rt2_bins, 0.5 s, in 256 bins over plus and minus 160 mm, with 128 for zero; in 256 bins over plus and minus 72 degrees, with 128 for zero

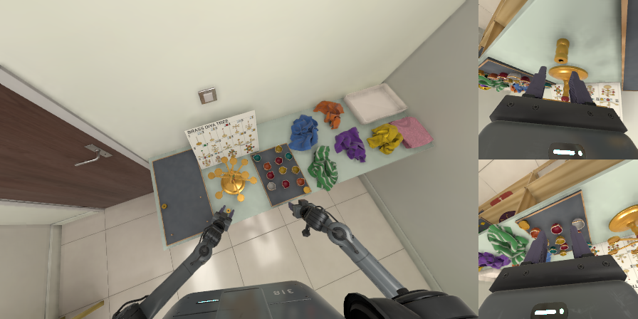R 266 -300 190, 35 0 -94, 0 100 1, 46. L 281 52 76, 57 -35 -74, 52 86 0, 46. Base. Head -6 69. Camera 216 -6 1033, 36 -4 -93, -10 -99 0

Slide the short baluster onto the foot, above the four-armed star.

0 128 128 128 128 128 128 131 127 128 108 128 128 128 131 128 128 128 128 128
